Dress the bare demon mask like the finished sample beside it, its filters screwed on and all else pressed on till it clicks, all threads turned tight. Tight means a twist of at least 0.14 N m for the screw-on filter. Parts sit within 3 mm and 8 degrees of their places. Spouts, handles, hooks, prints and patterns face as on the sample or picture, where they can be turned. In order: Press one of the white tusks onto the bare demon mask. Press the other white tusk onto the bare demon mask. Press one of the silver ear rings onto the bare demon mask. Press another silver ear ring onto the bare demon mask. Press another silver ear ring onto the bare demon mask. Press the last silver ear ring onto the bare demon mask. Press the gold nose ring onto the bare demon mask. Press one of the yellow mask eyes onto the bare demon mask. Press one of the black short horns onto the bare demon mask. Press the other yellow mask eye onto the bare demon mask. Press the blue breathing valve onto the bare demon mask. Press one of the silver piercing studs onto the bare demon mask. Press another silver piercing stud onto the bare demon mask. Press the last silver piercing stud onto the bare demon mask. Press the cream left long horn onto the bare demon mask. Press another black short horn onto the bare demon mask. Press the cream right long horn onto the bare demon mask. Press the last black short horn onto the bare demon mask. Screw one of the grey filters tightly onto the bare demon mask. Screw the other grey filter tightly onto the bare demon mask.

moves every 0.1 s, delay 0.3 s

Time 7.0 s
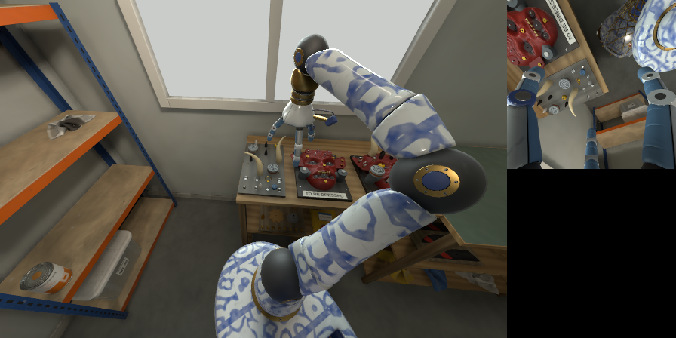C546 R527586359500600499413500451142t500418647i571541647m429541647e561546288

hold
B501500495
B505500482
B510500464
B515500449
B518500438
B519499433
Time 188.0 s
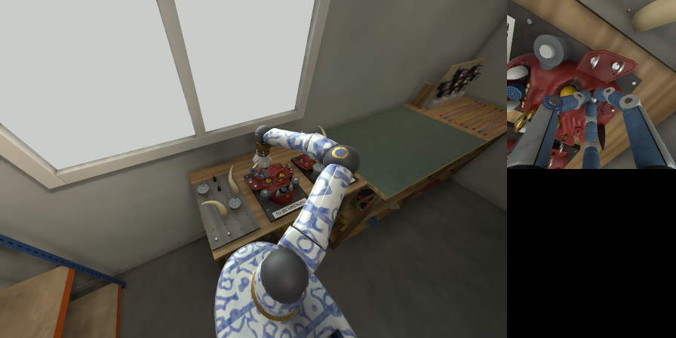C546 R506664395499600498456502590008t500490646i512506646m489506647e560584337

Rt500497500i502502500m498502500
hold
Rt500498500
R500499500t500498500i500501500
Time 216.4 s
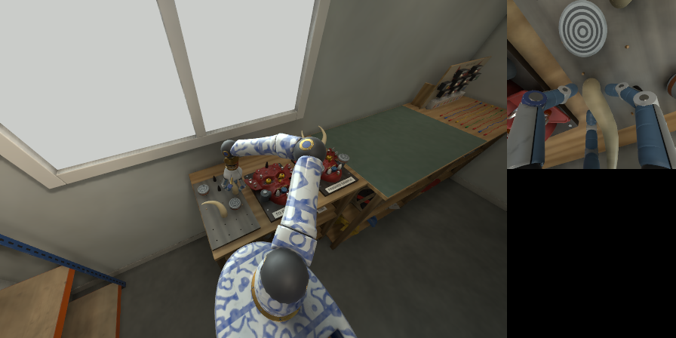C546 R472676384500600499416500554046t500469646i526515646m473516647e539586349

Rt500504500i496498500m504498500
Rt500504500i496498500m504498500
Rt500504500i496498500m504498500
Rt500505500i496497500m504498500
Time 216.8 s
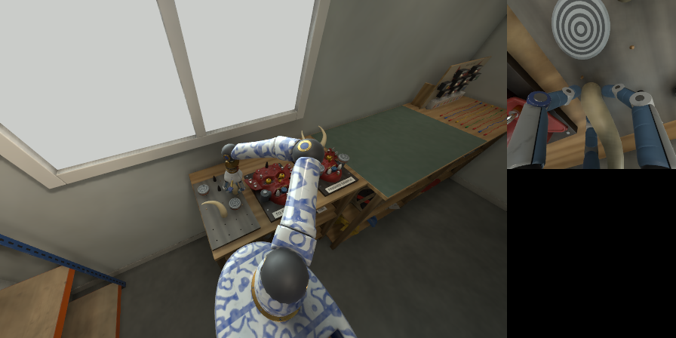C546 R472678384500600500416500554036t500474646i522513646m478513647e539586349

Rt500501500i499499500m501499500
Rt500505498i493496497m507496497
Rt500510495i487492493m513492493
Rt500513494i483490491m517490491
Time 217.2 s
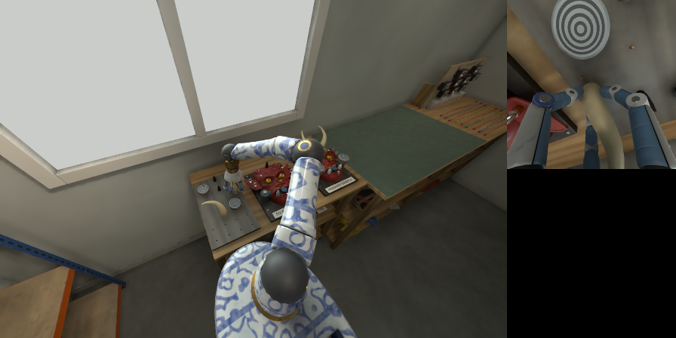C546 R472678384500600500416500554028t500478647i519511647m481511647e539586349

R500499500
R500492500
R501484500500499500500
R506472503500495500500
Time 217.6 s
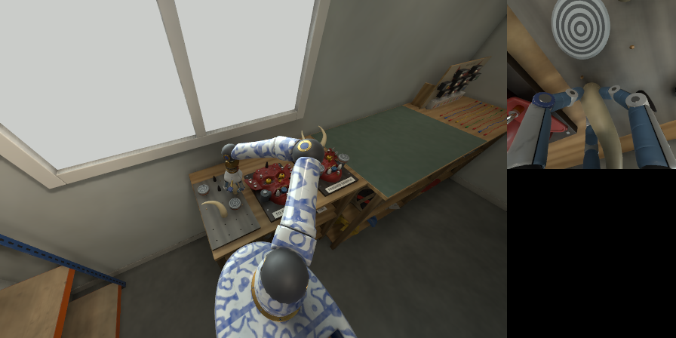C546 R472678384500600500416500554026t500479646i518511646m482510646e539586349

R511463508500492500500
R520462516500490500500
R529466522500488500500
R536474527500487500500
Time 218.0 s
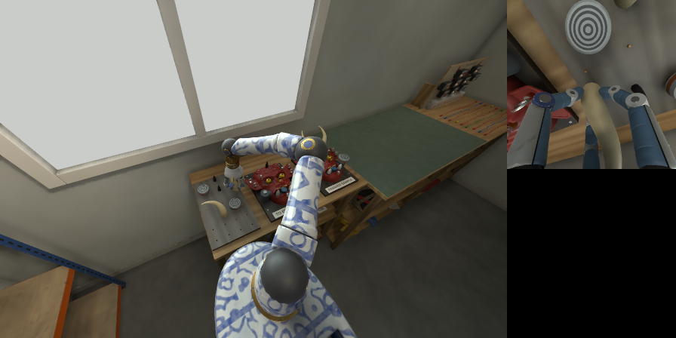C546 R474668385500600500413500549025t500479646i518511646m482510646e542581346

R539481529500486500500e516506496
R539488530500487499500e513510498
R538493529500488499500
R532501525500491499500
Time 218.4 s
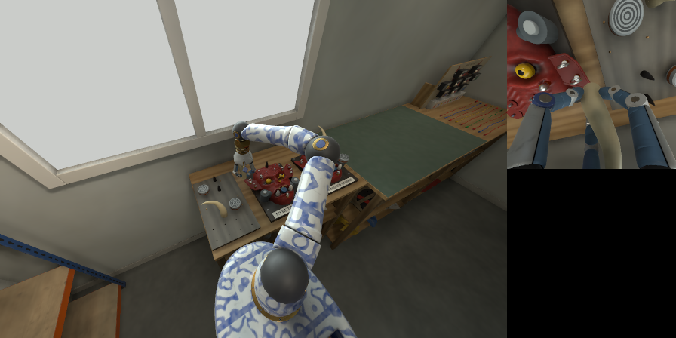C546 R486657395499600500406499534025t500479646i518511646m482510646e547580343

R525507519501493500500
R514510511501496500500
R506509504501498499500
R501506501500499499500
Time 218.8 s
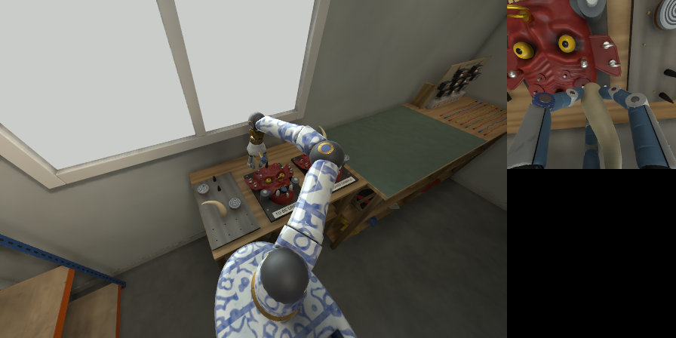C546 R501655407499600499402500517025t500479646i518511646m482510646e552585343

hold
hold
hold
R499504500501499498500
